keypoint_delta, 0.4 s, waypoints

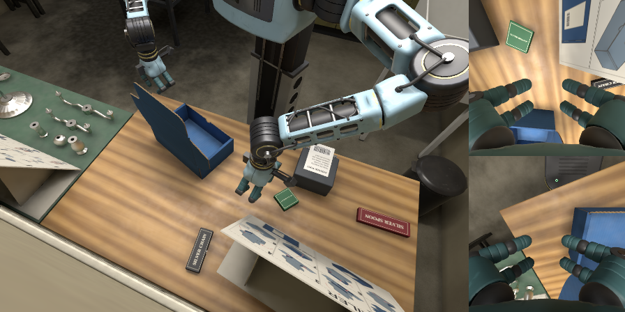R -265 647 705, 0 100 0, 74 0 -67, 37, tips 19 -27 111, 19 26 111, -19 26 111, -19 -26 111. L 66 641 317, 0 100 1, -58 1 -81, 38, tips 19 27 112, 19 -27 111, -19 -27 112, -19 27 112. Base. Camera 776, 0 84 54, 100 0 0

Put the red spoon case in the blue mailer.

R500500501503500496496500502t500500499i500501500m500501500r500500500 L500500500459500440542499559t500538520i500466521m500466521r500534521 B500500500
